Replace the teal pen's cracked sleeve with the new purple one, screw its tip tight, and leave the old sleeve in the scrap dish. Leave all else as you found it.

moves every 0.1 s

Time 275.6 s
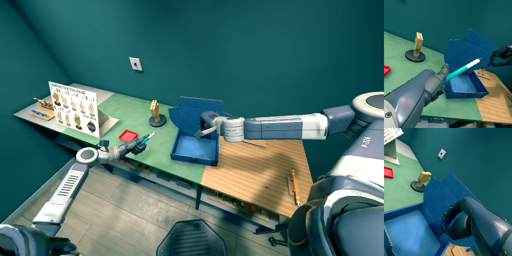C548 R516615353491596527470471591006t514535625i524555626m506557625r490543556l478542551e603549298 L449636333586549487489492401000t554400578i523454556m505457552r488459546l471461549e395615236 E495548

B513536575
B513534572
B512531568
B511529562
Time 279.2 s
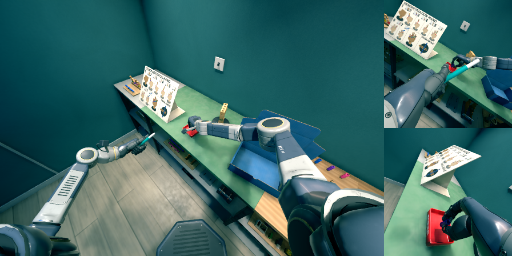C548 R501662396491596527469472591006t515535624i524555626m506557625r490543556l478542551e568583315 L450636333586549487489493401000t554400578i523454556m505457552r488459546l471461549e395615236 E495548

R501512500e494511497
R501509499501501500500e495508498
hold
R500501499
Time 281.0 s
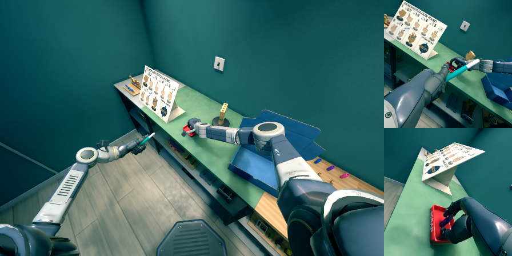C548 R501667396491596528470471591026t515526625i524567626m506567625r490540561l478540555e566587314 L450636333586549487489493401000t554400578i523454556m505457552r488459546l471461549e395615236 E495548

Rr500500502l501499504
Rr500500502l501499504
Rr500500502
R501499499r500500502l500500501
Rr500500502
hold
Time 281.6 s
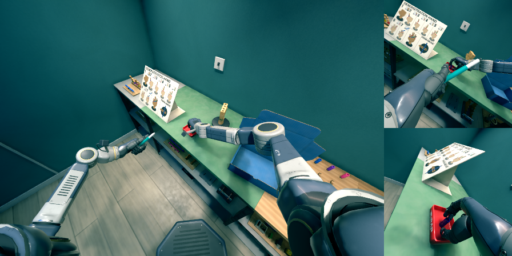C548 R501667396491596528470471591027t515526625i524568626m506568625r490540565l479539559e566587314 L450636333586549487489493401000t554400578i523454556m505457552r488459546l471461549e395615236 E495548

R501496499
R501491499
R501485499
R501480499
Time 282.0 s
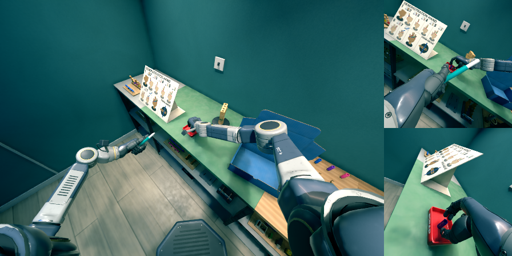C548 R501663396491596528470471591027t515526625i524568626m506568625r490540566l479539559e568584314 L450636333586549487489493401000t554400578i523454556m505457552r488459546l471461549e395615236 E495548

R501471499
R500462498e509469505
R502455497e510462505
R506451495499501500500e512460503
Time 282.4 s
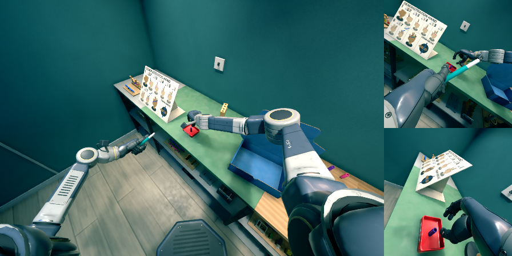C548 R502648396491596528470471591027t515526625i524568626m506568625r490540566l479539559e572572316 L450636333586549487489493401000t554400578i523454556m505457552r488459546l471461549e395615236 E495548

R513454489498504500500e515462500
R522462480496508500500
R531473472494510500500
R537483468493512500500e528479487
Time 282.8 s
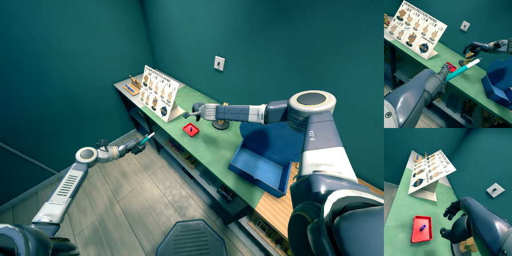C548 R510630388494597524480475595027t515526625i524568626m506568625r490540566l479539559e583557313 L450635333586549487489493401000t554400578i523454556m505457552r488459546l471461549e395615236 E495548

R539491466493513500500e528483485
R539493466493513500500e525483484
R539493466493513500500
R539493466493513499500
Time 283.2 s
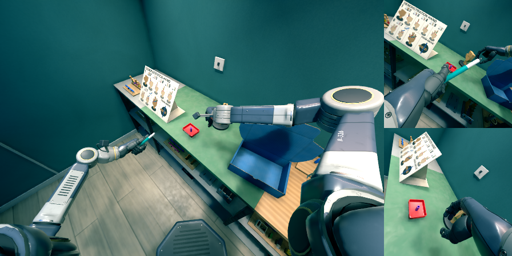C548 R527627373497599515499485599027t515526625i524568626m506568625r490540566l479539559e595550306 L450636333586549487489493401000t554400578i523454556m505457552r488459546l471461549e395615236 E495548

R539493466492513499500e522484480
R539493466492514500500e520484479
R536494469493513500500e521492478
R531495474495510500500e520503479
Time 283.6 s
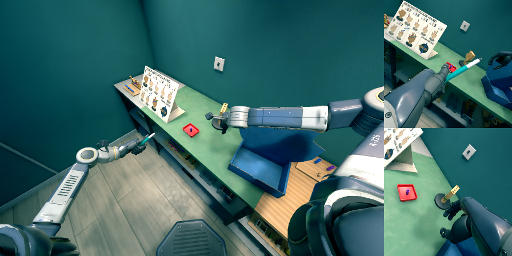C548 R544624358500600505519495598027t515526625i524568626m506568625r490540566l479539559e605544296 L449636333586549487489493401000t554400578i523454556m505457552r488459546l471461549e395615237 E495548

R523496480496508500500e517506483
R515497487497505500500e512507488
R508498493498503500500e506506494
hold
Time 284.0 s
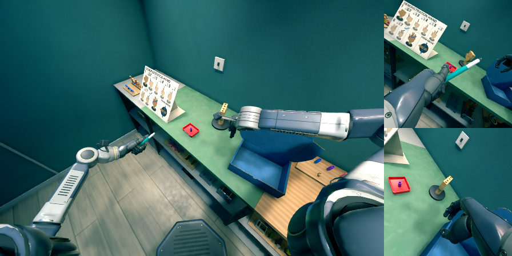C548 R551623351499600500527500596027t515526625i524568626m506568625r490540566l479539559e610547290 L449636334586549487489493401000t554400578i523454556m505457552r488459546l471461549e395615237 E495548

hold
R500500499
hold
hold
R496502501501499500500
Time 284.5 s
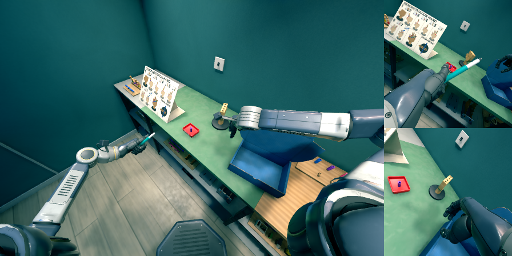C548 R551623351500600500528500596027t515526625i524568626m506568625r490540566l479539559e611547289 L449636333586549487489493401000t554400578i523454556m505457552r488459546l471461549e395615237 E495548

R491505503502498499500
R483509508503497499500
R475512512504496500500
R467517515505495500500e477519526
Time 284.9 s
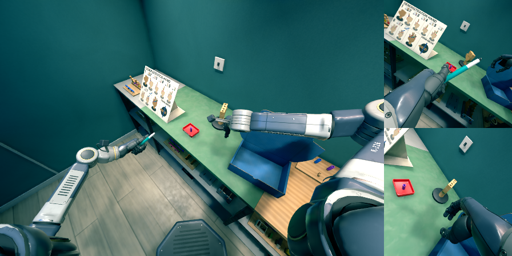C548 R546626354500600503524497597027t515526625i524568626m506568625r490540566l479539559e606552296 L449636334586549487489493401000t554400578i523454556m505457552r488459546l471461549e395615237 E495548

R461521518507493499500e471520529
R459521519508493499500e468522528
R459521519507493499500e467523524 Le501499501
R459522519507493500500e466523521
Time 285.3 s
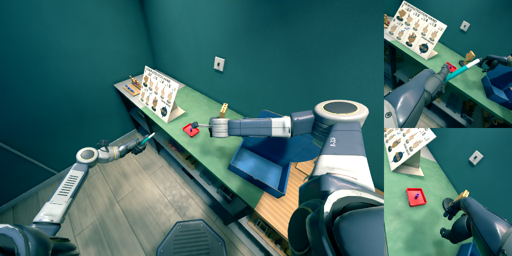C548 R526637364501599514513486598027t515526625i524568626m506568625r490540566l479539559e593561308 L450636333586549487489493401000t554400578i523454556m505457552r488459546l471461549e395615236 E495548

R459522519508493500500e465523518
R460522519508493500500e464523515
R461523519507493500500
R467524519506494500500
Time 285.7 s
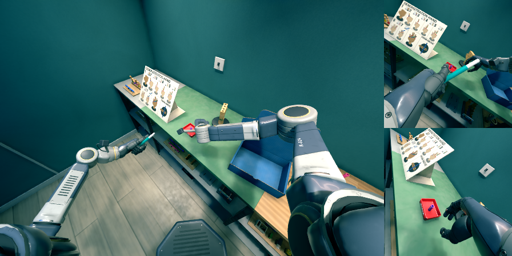C548 R508647374500597524502476597027t515526625i524568626m506568625r490540566l479539559e577571315 L450636333586549487489493401000t554400578i523454556m505457552r488459546l471461549e395615236 E495548

R475526519505496500500
R485528518504498500500e474520502
R493528516502499500500e479517500
R498527515e483517498
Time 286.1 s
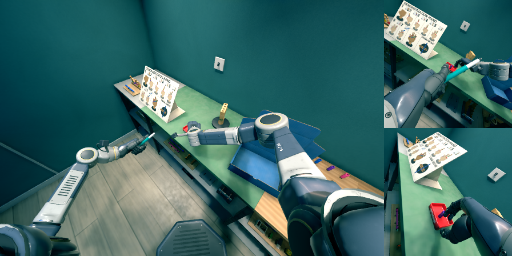C548 R501658382500596529498471596027t515526625i524568626m506568625r490540566l479539559e566580316 L450636333586549487489493401000t554400578i523454556m505457552r488459546l471461549e395615236 E495548

R500524514e486516497
R500516514e487511498
R501507514
R501501513
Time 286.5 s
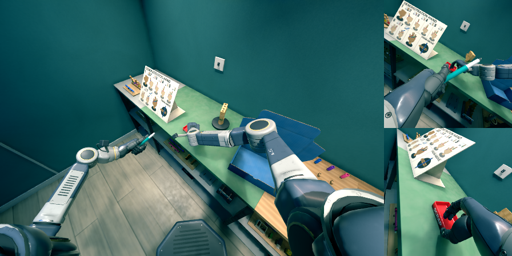C548 R500667389500596529498471596027t515526625i524568626m506568625r490540566l479539559e560585316 L450636333586549487489493401000t554400578i523454556m505457552r488459546l471461549e395615236 E495548

R500499512
R500498512
R501496511
R501486504
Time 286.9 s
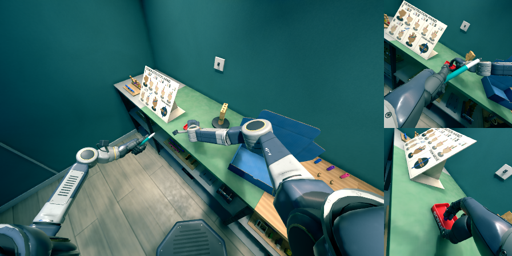C548 R500667395500596529498471596027t515526625i524568626m506568625r490540566l479539559e557585316 L450636333586549487489493401000t554400578i523454556m505457552r488459546l471461549e395615236 E495548

R501474497e510484504
R502465491e515477505
R502462485e518475504
R502461478e521474502
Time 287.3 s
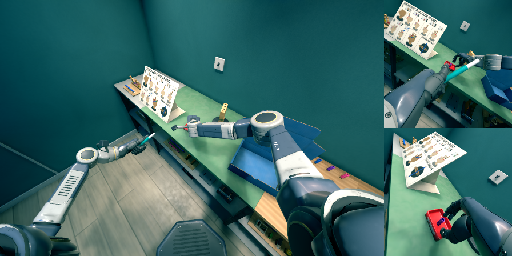C548 R500653391499596529498471596027t515526625i524568626m506568625r490540566l479539559e564576318 L450636333586549487489493401000t554400578i523454556m505457552r488459546l471461549e395615236 E495548

R503461471e520475501
R507462466499501500500e523477498
R514465465498502500500e524478496
R526471468496504501500e528477493
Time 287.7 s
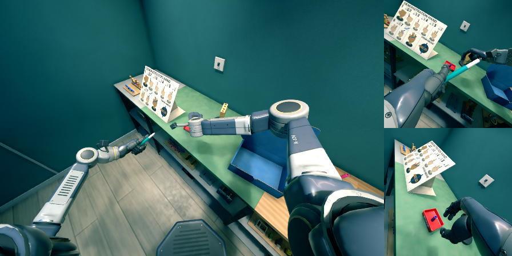C548 R502638379499596529499471596027t515526625i524568626m506568625r490540566l479539559e574566317 L450636333586549487489493401000t554400578i523454556m505457552r488459546l471461549e395615236 E495548

R536478472494506501500
R543485476492507500500
R546489478491507500500e535485482
R547490478492508501500e535483479
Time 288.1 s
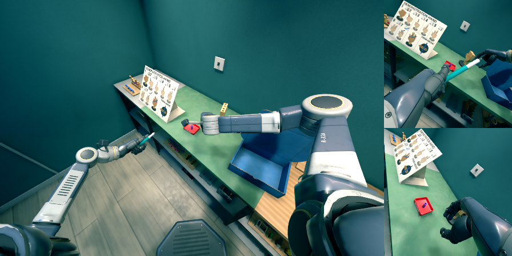C548 R520629366501598519509481598027t515526625i524568626m506568625r490540566l479539559e590558310 L449636333586549487489493401000t554400578i523454556m505457552r488459546l471461549e395615236 E495548

R548491478492508501500e534484476
R547491479491508501500e533486473
R545490480492508501500e530484472
R539491482493507501500e524486474
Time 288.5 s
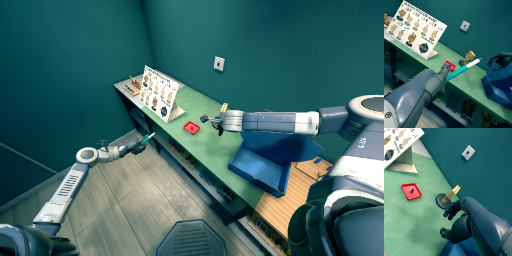C548 R540625356500600507521493597027t515526625i524568626m506568625r490540566l479539559e604551298 L449636333586549487489493401000t554400578i523454556m505457552r488459546l471461549e395615236 E495548

R532493485494505500500e518489478
R522496489496504500500e511493485
R513497494
R506498497499501500500
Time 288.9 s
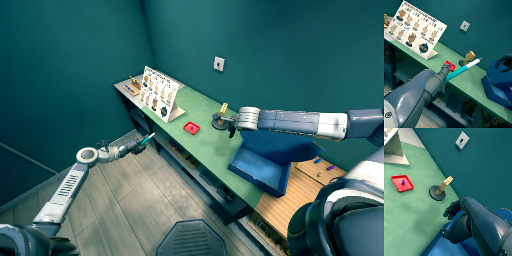C548 R551623351500600501527499596027t515526625i524568626m506568625r490540566l479539559e610547290 L449636334586549487489493401000t554400578i523454556m505457552r488459546l471461549e395615237 E495548

hold
hold
hold
hold
R496502502500499500500t500505500i500494500m500496500
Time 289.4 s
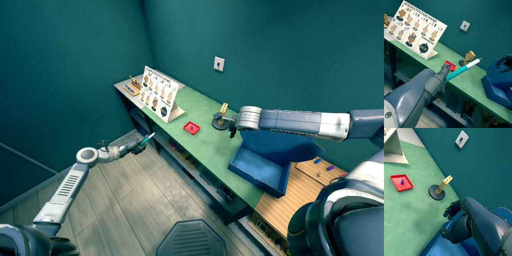C548 R551623351500600500527500596027t515526625i524568626m506568625r490540566l479539559e611547290 L449636333586549487489493401000t554400578i523454556m505457552r488459546l471461549e395615237 E495548

R491505505501498500500t500511500i500493500m500489500
R484509511502497500500t500506500i500493500
R476512518503495500500t500505500i500493500m500494500
R468516523504493499500t500503499i499496499m500499499e476515527
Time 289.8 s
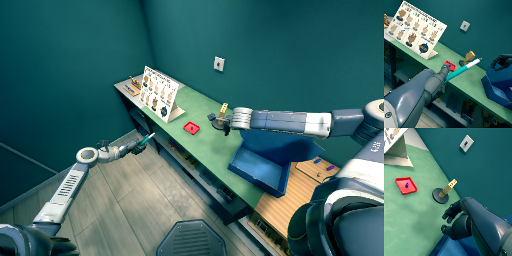C548 R544627357500600503522497597010t515534625i524560626m506557626r490540566l479539559e606552296 L449636334586549487489493401000t554400578i523454556m505457552r488459546l471461549e395615237 E495548

R464519527504493499500t500508497i499495498m500497498r500500499l500500499e471516529
R462519528505492500500t500502499i500498499m500499499r500500501l501500500e468521527
R461520528505492500500t500503499i500497499m500497499r500500499l500500499e469520524
R462520528505492500500t501506498i499496499m499496499r500500497l500500497e466521521
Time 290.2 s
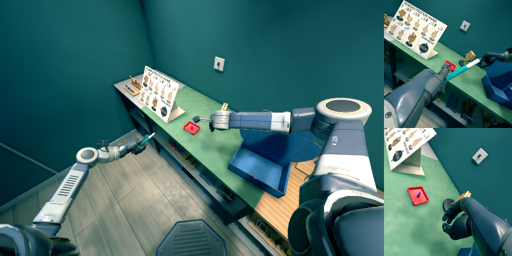C548 R528636370500600509511491599002t515539623i524555625m506555624r490540566l479539559e593559308 L450636333586549487489493401000t554400578i523454556m505457552r488459546l471461549e395615236 E495548

R462519528505492500500t501508498i499496499r500500497l501500497e466521518
R462520528505492500500r500500497l501501497e464520516
R463521528505492500500t500501500i500499500m501500500r500500497l501501498e464519513
R467522526505493500500t499494502i501503501m501504502r500501503l500500503e464520510
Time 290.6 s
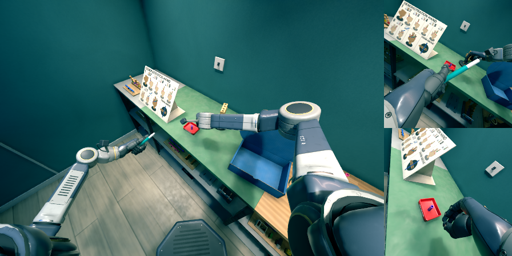C548 R511645383500599515498485599000t516543622i523553624m506553623r490540562l479540555e577568316 L450636333586549487489493401000t554400578i523454556m505457552r488459546l471461549e395615236 E495548

R473524523504495500500l500500503e467521506
R482525519503496501500e472521503
R491526515t500498501r500500502l500500502e478520500
R497526511e481519499
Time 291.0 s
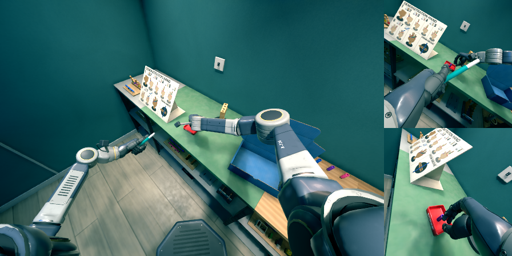C548 R502657393499598518492482598004t515537624i524556625m507556625r490541566l479540559e564577317 L450636333586549487489493401000t554400578i523454556m505457552r488459546l471461549e395615236 E495548

R499524509501500500500l500499501
R500519510
R500513510
R500506511
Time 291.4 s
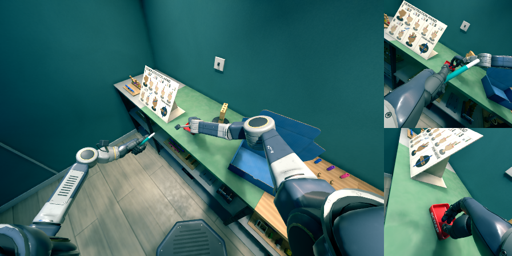C548 R502666397499598519492481598004t515537624i524556625m507556625r490540566l479539560e557583317 L450636333586549487489493401000t554400578i523454556m505457552r488459546l471461549e395615236 E495548

R500499512
R500497512
R499495511
R500487505
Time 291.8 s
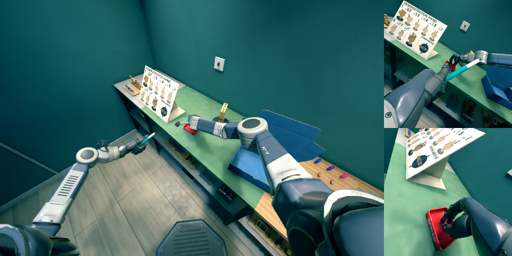C548 R501665403499598519492481598004t515537625i524556625m507556625r490540566l479539560e552584316 L450636333586549487489493401000t554400578i523454556m505457552r488459546l471461549e395615236 E495548

R501476498e510484504
R503467491e518477506
R503461485e524474504
R504459476e528473502
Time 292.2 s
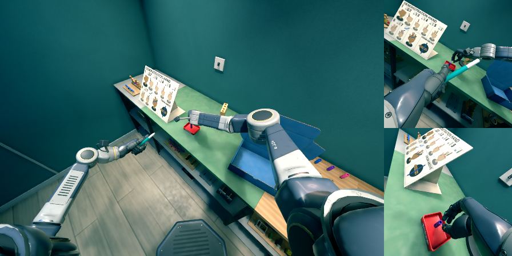C548 R501652400499598519492481598004t515537624i524556625m507556625r490540566l479539560e560575318 L450636333586549487489493401000t554400578i523454556m505457552r488459546l471461549e395615236 E495548

R505459469e529473500
R509462465499501500500e529474497
R515465463498502500500e530476494
R525472464497505500500e533477491
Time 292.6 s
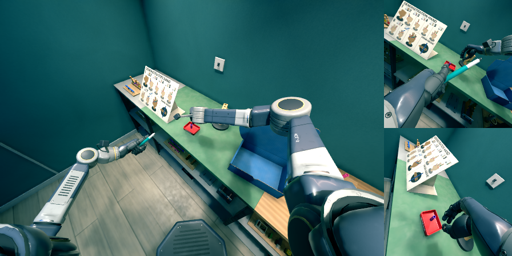C548 R504638388499598519493481598004t515537624i524556625m507556625r490540566l479539560e574563317 L450636333586549487489493401000t554400578i523454556m505457552r488459546l471461549e396615236 E495548

R535480466496507501500e534481488 Le498502502
R542487468495508501500e536485484
R544490470494509500500e534485482
R545491470494509500500e532487480
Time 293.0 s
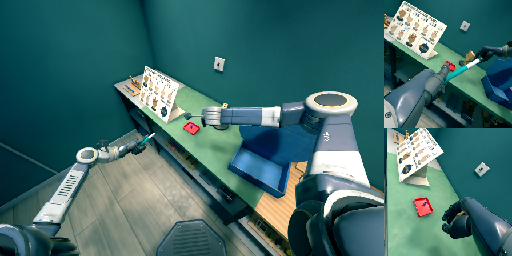C548 R522628372500599513506487599004t515537624i524556625m507556625r490540566l479539560e590555310 L449636333586549487489493401000t554400578i523454556m505457552r488459546l471461549e395615236 E495548

R545491470494509500500e532487477
R545491471494510500500e531487475
R543492471494509500500e529488473
R538493474495508501500e526489473
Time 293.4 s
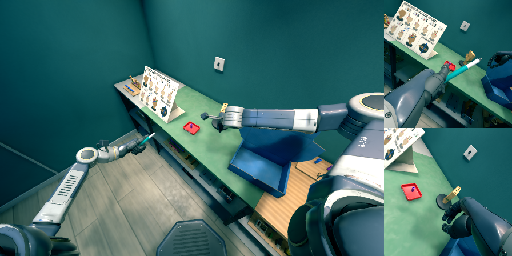C548 R538625360500600506518494598004t515537624i524556625m507556625r490540566l479539560e604550298 L449636333586549487489493401000t554400578i523454556m505457552r488459546l471461549e395615236 E495548

R532494479496507500500e520490477
R522495485497505500500e512493484
R513497491
R506499496499501500500
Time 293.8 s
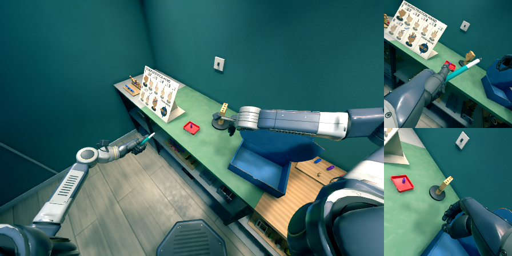C548 R551623351500600501527499596004t515537624i524556625m507556625r490540566l479539560e610546290 L449636334586549487489493401000t554400578i523454556m505457552r488459546l471461549e395615237 E495548

R501499498
hold
hold
R497501502500499500500t500496500i500504500m500504500
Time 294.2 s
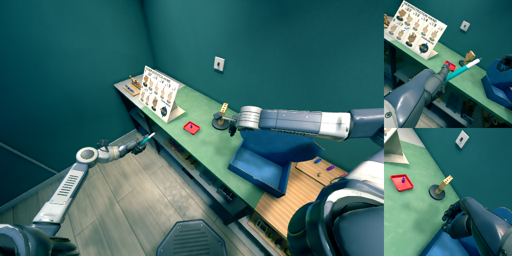C548 R551623351500600500527500596004t515537624i524556625m507556625r490540566l479539560e610546289 L449636333586549487489493401000t554400578i523454556m505457552r488459546l471461549e395615237 E495548

R494503506501497500500t500491500i500510500m500510500
R488507512502495500500t500491500
R481510518503493500500
R474513524504490500500e485513520
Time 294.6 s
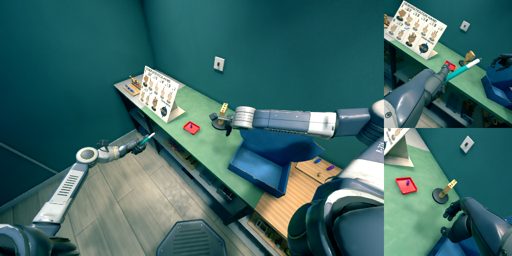C548 R546626357500600503520497598022t515528625i524565625m507566625r490540566l479539560e607550294 L449636334586549487489493401000t554400578i523454556m505457552r488459546l471461549e395615237 E495548

R470515529505488501500e482515521
R468516531506488501500e480517521
R468516531506487501500e478520520
R468516531506487501500e477519519
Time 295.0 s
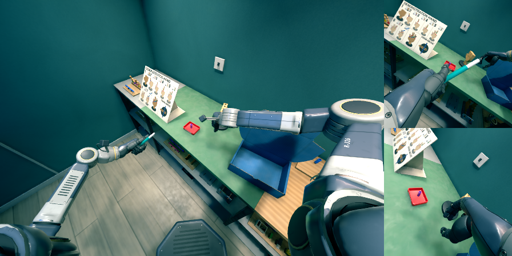C548 R532633371498600510501490600024t515528624i524566625m507566625r490540566l479539560e598557304 L450636333586549487489493401000t554400578i523454556m505457552r488459546l471461549e395615236 E495548

R468516531506487501500e474518518
R468516531506487500500e474518516
R468517531506487501500e472520515
R468517531506487501500e468518515
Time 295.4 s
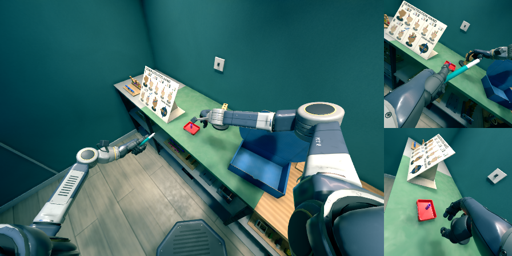C548 R518641386495598517482483597024t515528624i524566625m507566625r490540566l479539560e587565311 L450636333586549487489493401000t554400578i523454556m505457552r488459546l471461549e395615236 E495548

R468516532506488501500e465516514
R470517531506488501500e463515512
R473519528506489501500e461514510
R479521524505492501500e461514507
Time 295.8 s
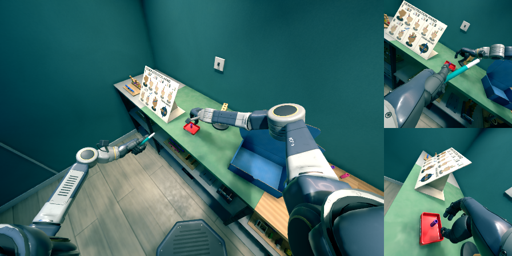C548 R504650400490597523464475590024t515528624i524566625m507566625r490540566l479539560e571571317 L450636333586549487489493401000t554400578i523454556m505457552r488459546l471461549e395615236 E495548

R486524519503495501500e463518504
R493525514502497501500e471523499
R498524510e478527495
R502521505
